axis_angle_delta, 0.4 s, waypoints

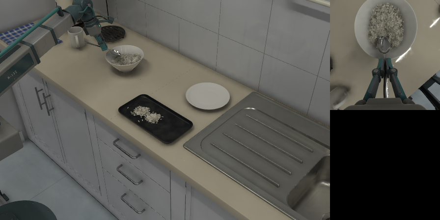R 740 75 131, 22 -23 -95, -71 -70 0, 5. Base. Camera -259 -1325 1131, 55 54 -64, 69 -72 -2

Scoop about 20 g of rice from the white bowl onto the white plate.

position: 1.1 -0.4 -1.1; rotation: 0.72 0.69 0.00 17.1; gripper: 0.0
base: 0.0 0.0 0.0
